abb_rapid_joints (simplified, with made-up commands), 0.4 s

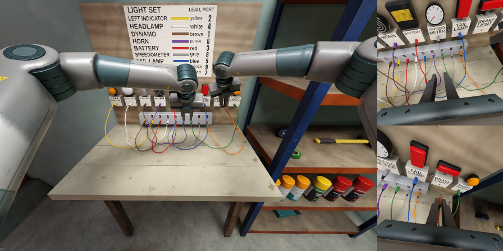R joints 123 24 -114 86 -97 77 -124, 789 -193 195, 56 -23 -80, -1 -96 27, 10. L joints 118 16 -103 98 -100 76 -97, 705 2 159, 58 -1 -82, -2 -100 0, 23. Torso joints 518. Base. Camera 146 0 447, 86 -1 -51, -1 -100 0
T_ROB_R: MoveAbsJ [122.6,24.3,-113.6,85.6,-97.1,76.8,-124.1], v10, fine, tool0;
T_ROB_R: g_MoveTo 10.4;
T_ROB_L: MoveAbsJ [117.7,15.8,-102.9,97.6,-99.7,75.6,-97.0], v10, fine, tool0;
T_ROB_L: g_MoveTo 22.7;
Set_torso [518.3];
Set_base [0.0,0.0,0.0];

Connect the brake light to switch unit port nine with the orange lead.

T_ROB_R: MoveAbsJ [119.8,22.0,-114.2,81.2,-99.1,74.9,-125.0], v100, fine, tool0;
T_ROB_R: g_MoveTo 0.3;
T_ROB_L: MoveAbsJ [117.9,16.9,-102.9,98.2,-99.5,75.8,-97.6], v30, fine, tool0;
